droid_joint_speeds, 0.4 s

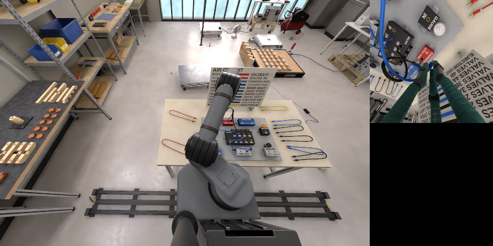R joints -42 68 64 64 -24 51 -22, 632 -152 216, 8 -18 -98, 18 97 -16, 15. Torso joints 982. Base. Head 0 57. Camera 10 169 971, 54 0 -84, 0 -100 0

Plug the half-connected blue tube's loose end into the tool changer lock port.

[0.05, -0.29, 0.25, -0.26, -0.93, 0.29, 0.55, 1.00, 0.000, 0.000, 0.000, 0.000, 0.00, 0.00]
